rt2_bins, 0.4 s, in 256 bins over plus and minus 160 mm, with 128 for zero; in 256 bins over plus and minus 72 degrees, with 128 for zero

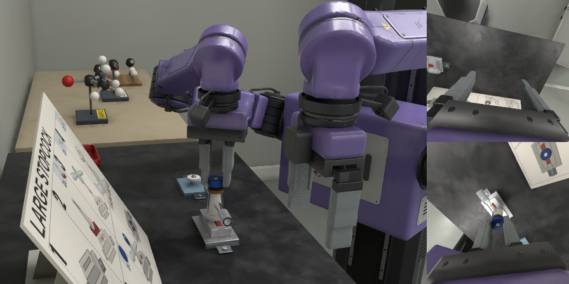R 473 -37 109, 0 0 -100, 60 -80 0, 26. L 556 220 161, 0 0 -100, 48 88 0, 94. Base. Camera 1044 522 444, -67 -67 -32, -71 70 3

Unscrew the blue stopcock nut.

0 128 128 129 128 128 210 254 128 128 128 128 128 128 0 128 128 128
